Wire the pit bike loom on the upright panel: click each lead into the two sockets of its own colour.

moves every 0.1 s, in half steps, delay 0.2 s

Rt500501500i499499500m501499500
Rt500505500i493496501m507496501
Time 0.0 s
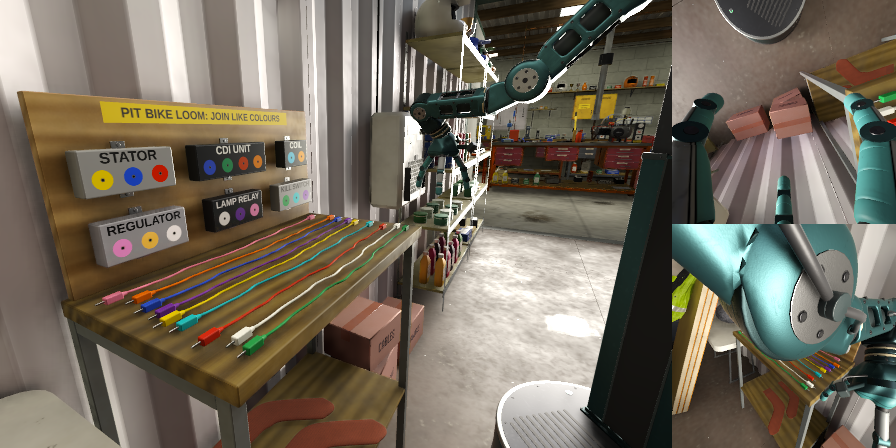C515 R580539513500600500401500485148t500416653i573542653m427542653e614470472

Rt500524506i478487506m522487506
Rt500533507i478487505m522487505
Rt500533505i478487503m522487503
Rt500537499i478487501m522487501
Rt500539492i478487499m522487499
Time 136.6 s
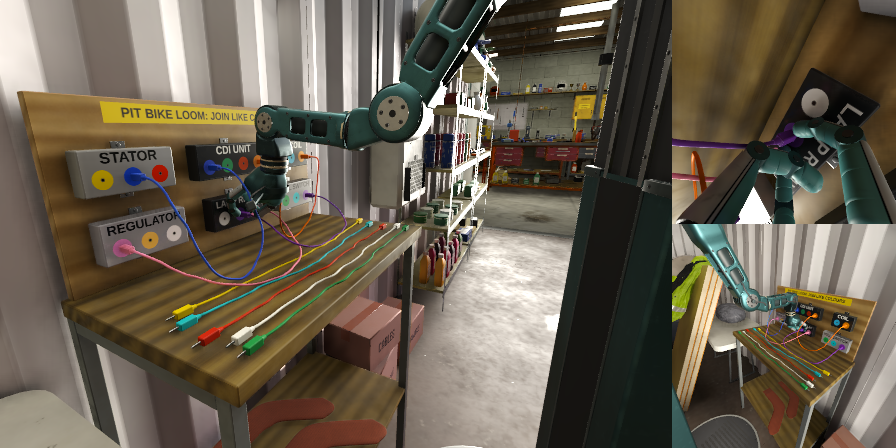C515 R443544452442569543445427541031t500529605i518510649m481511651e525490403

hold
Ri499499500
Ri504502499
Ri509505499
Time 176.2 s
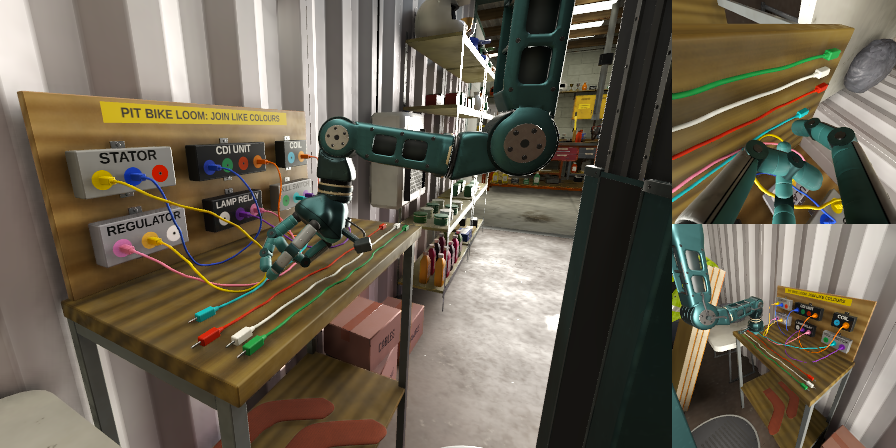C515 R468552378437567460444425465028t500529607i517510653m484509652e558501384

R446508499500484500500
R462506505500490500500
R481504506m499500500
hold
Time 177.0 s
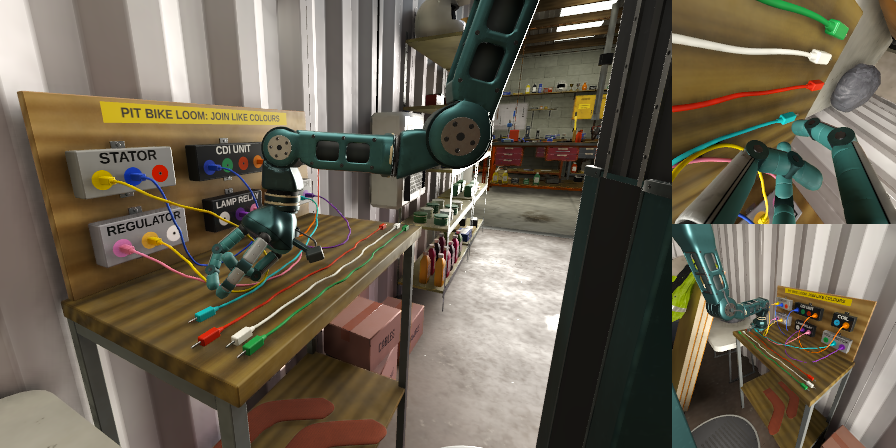C515 R454555375444567451450425456029t500529607i517510653m483510652e543499386

R490514486
R489520484502498499500
R489522484
R492520488
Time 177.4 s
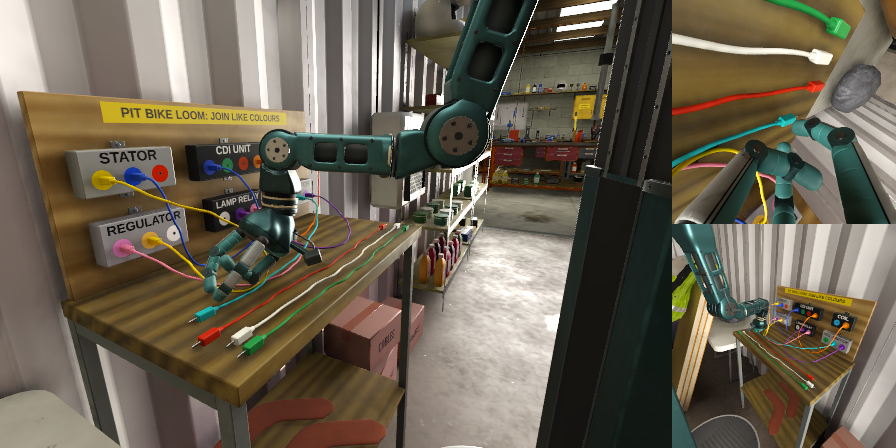C515 R452556373444567451450425456029t500529607i517510653m483510652e541498386

R495518491
R499514496
R500510500
hold
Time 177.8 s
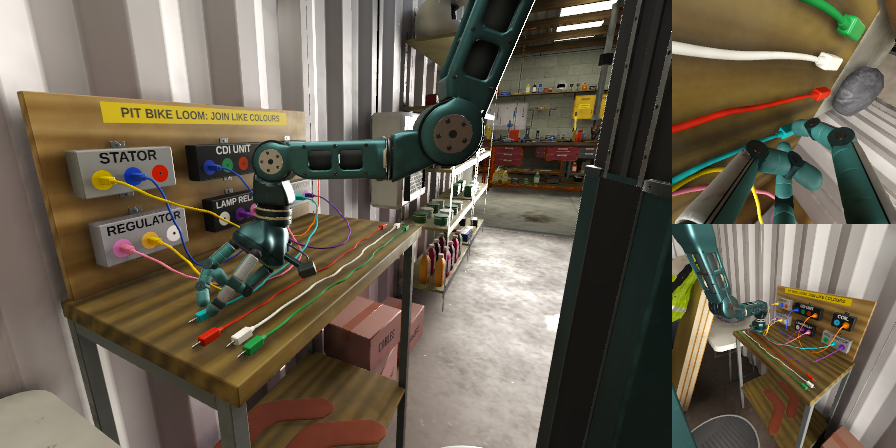C515 R451561371445567451450426455029t500529607i517510653m483510652e539498385

R500502500499500498500
hold
hold
Ri492495500m509495500
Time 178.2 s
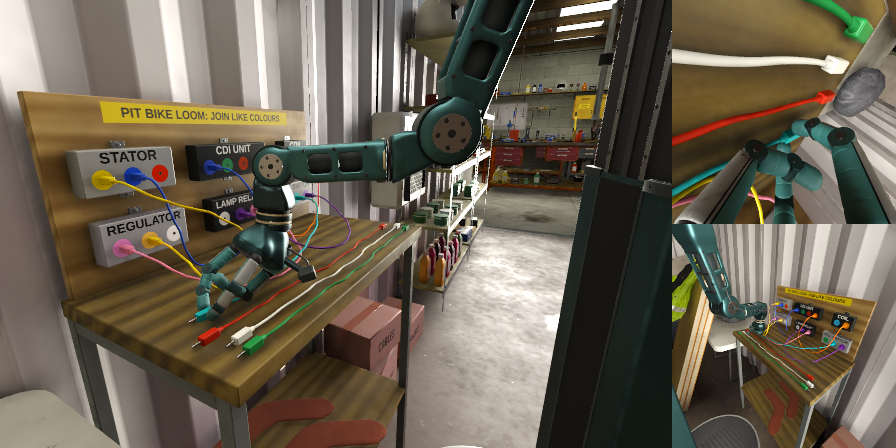C515 R451562371445567451450426455029t500529607i517510653m483510652e538498385

Ri491495500m516491493
Ri482490491m517490491
Ri484490489m515491490
Ri483489488m511494494
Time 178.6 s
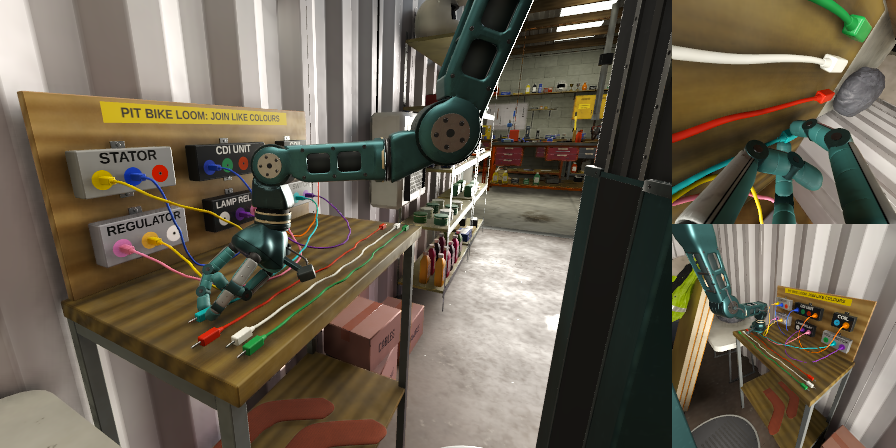C515 R451561371445567450450426455022t500529607i514508654m489506651e538498385

hold
Ri484489489m510495494
Ri484489489m510495494
Ri484489489m510495494
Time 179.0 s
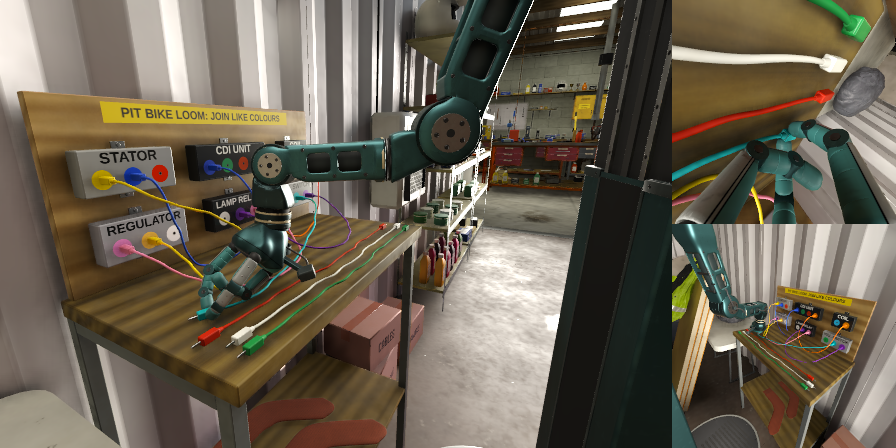C515 R451561371445567450450426455020t500529607i513508653m490505650e538498385

Ri484489489m511495495
hold
hold
R502484501
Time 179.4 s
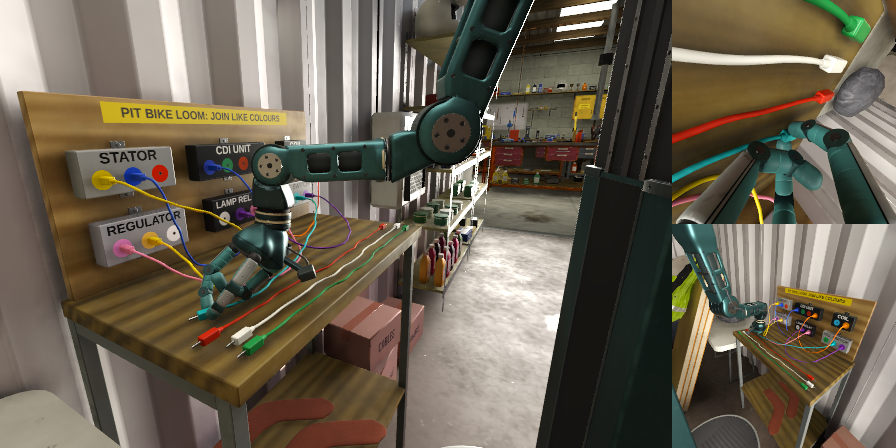C515 R451561371445567450450426455020t500529607i513507652m490506650e538498385

R509460503500502500500
R526438509500508500500
R547426519500516500500
R562426546500522500500
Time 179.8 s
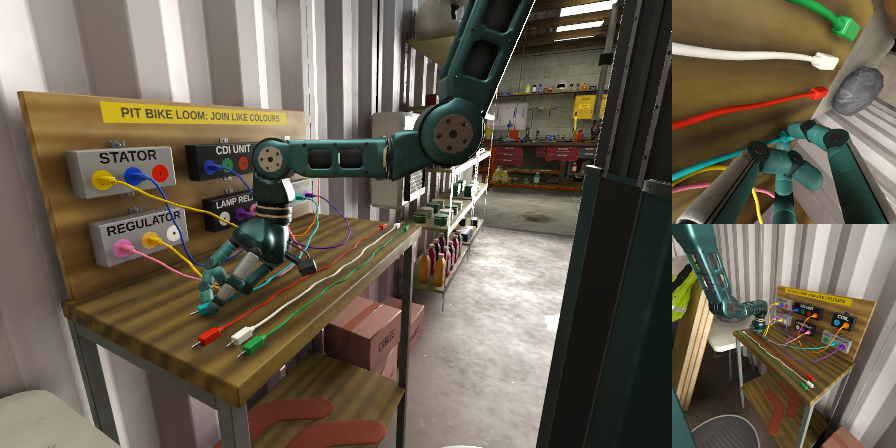C515 R452556371444567451449426456021t500529607i512507652m489506651e542499385

R566434574500528500500
R561446595500530500500
R556458604500532500500
R549468611500534500500
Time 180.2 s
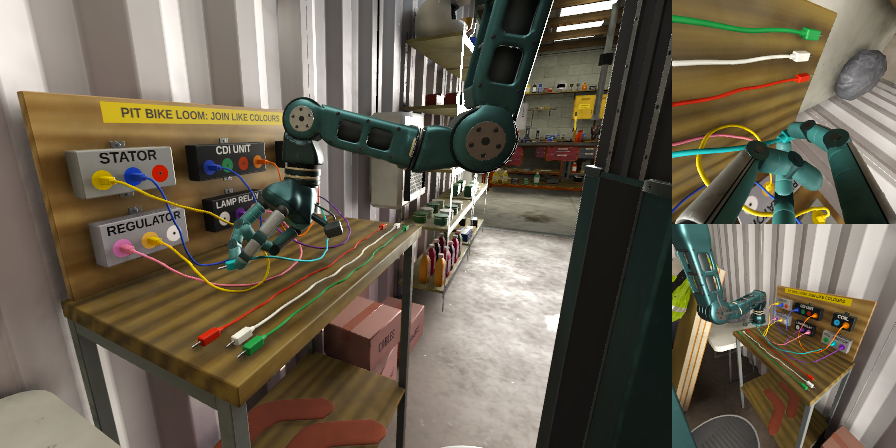C515 R465542382437568462442426465021t500529607i512507652m489506651e555501385

R547474616500536500500
R543478619500538500500
R541482619500538500500
R538484620502538499500
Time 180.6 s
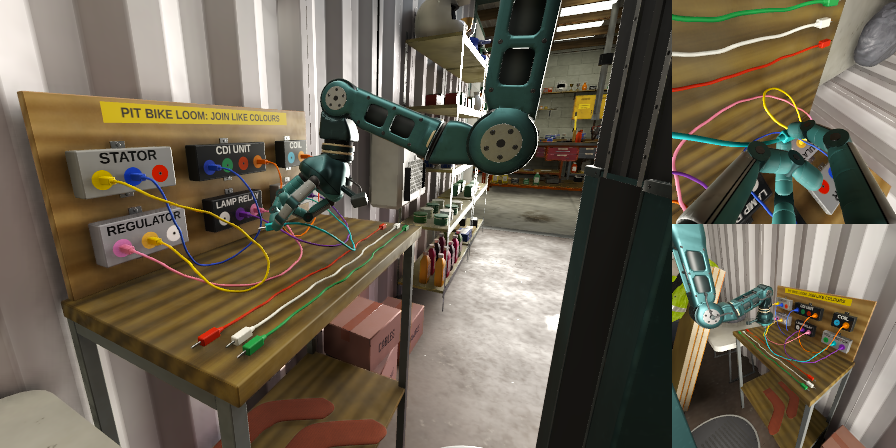C515 R475535406430567478436426480021t500529607i512507652m489506651e560501385

R536482621502538501500
R536480621503538503500
R535480619505538503500
R535476619507536502500
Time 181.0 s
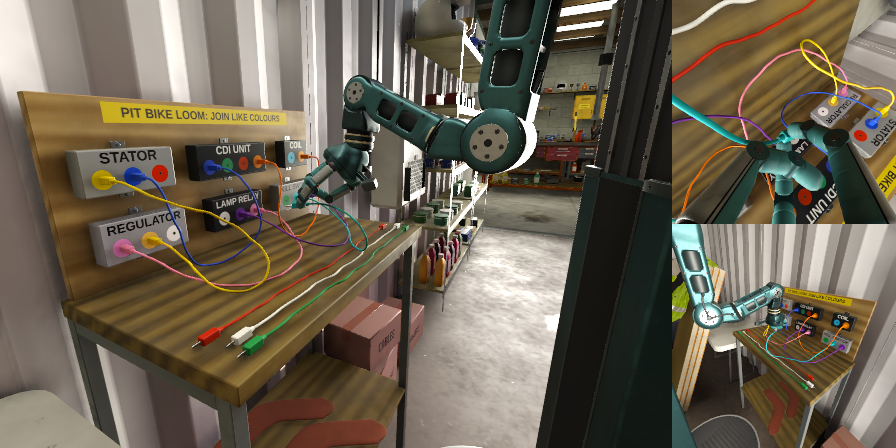C515 R484531431426567498433426497021t500529607i512507652m489506651e558501388

R531472618507536504500
R524468618506536505500
R516462618506534505500
R505456617507530504500
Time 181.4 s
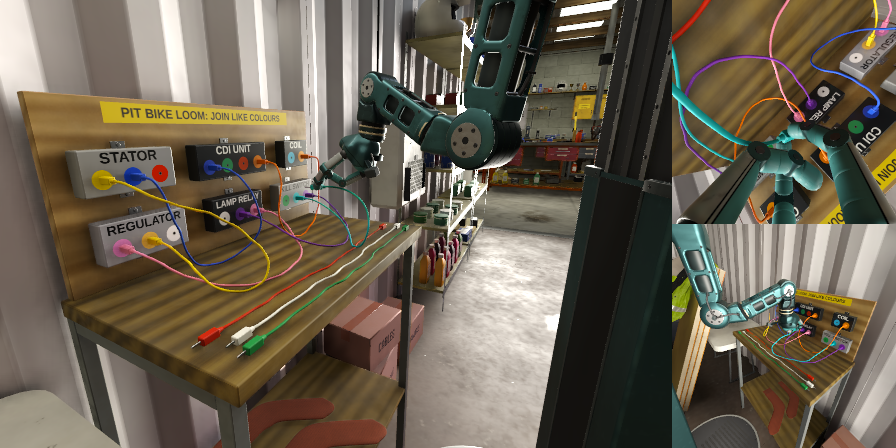C515 R491526456426564520437424511021t500529607i512507652m489506651e555500397

R492452613507528504500
R469458599501524502500
R450468584496520499500
R439480562493512496500
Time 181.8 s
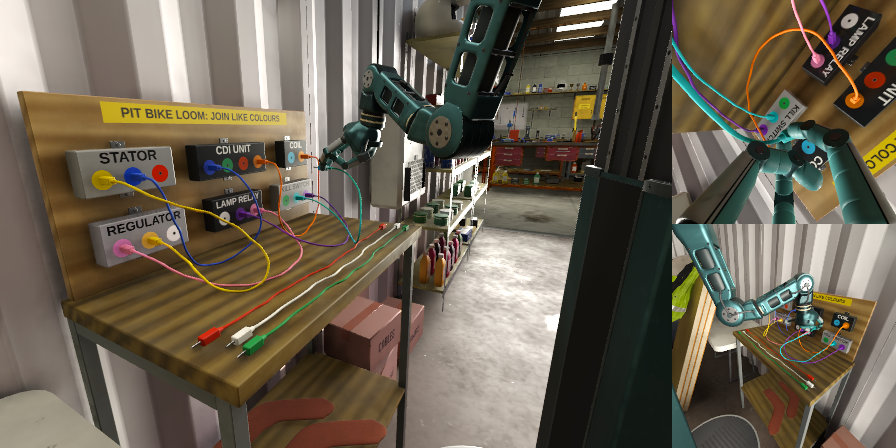C515 R492516480430561537442421521021t500529607i512507652m489506651e548495412

R442490542490506495500
R454496528490502495500
R468498518490502495500
R484500509
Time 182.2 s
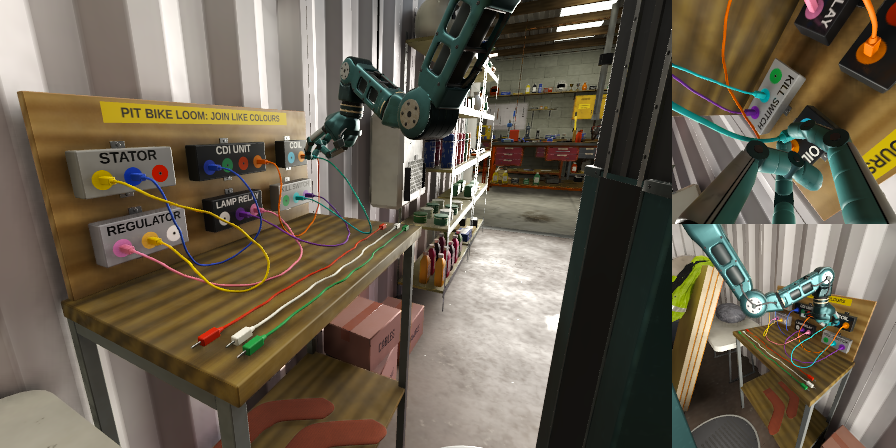C515 R481513493435565539442424531021t500529607i512507652m489506651e538487424

R494500502
hold
hold
hold
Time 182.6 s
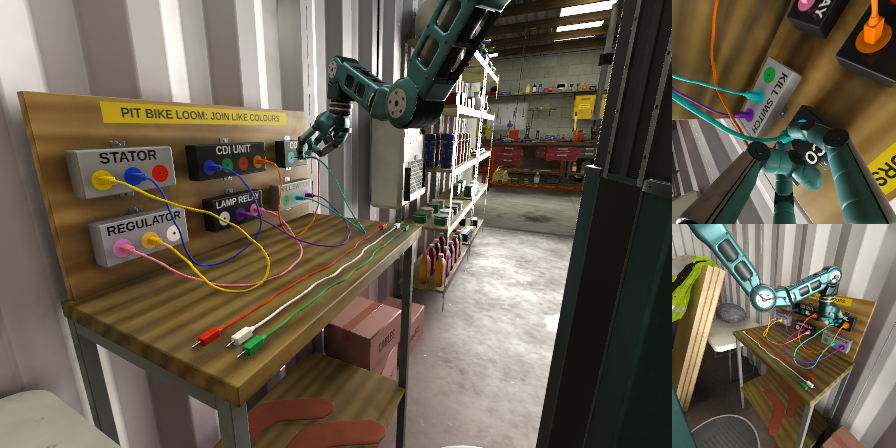C515 R478513495436568537441427534021t500529607i512507652m489506651e536484427

hold
R496502499501508502500
R490504501501514502500
R488504501501512502500
R490500503
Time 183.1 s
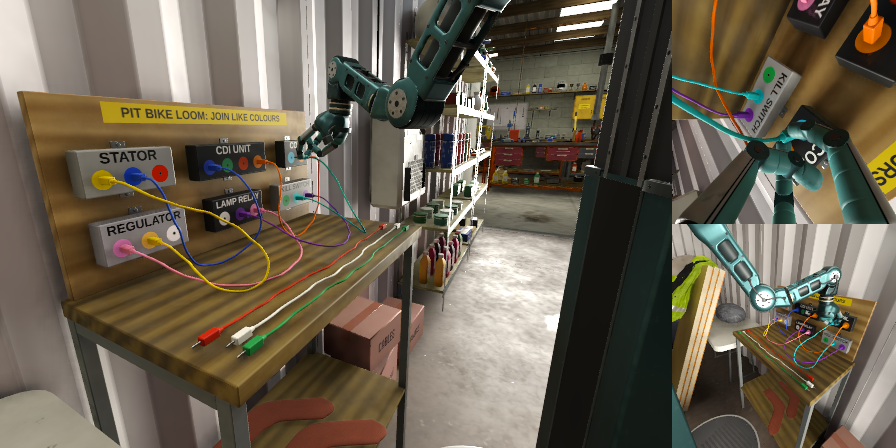C515 R477513495437567539443426535021t500529607i512507652m489506651e536485426

R491500505
R490500507
R486500508
R482500509
